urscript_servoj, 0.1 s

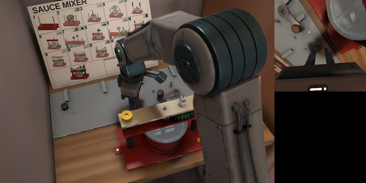R joints 0 24 2 109 -1 47 131, 532 14 937, 1 0 -100, -78 62 0, 29. Torso joints 488. Camera 60 196 1599, 59 -24 -77, -42 -91 -4
servoj([0.0017, 0.4157, 0.0368, 1.9011, -0.0165, 0.8198, 2.2883])
rq_move(188)
set_torso([0.488])

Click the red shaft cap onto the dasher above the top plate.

servoj([-0.0019, 0.4351, 0.0326, 1.9088, -0.0155, 0.7932, 2.2962])
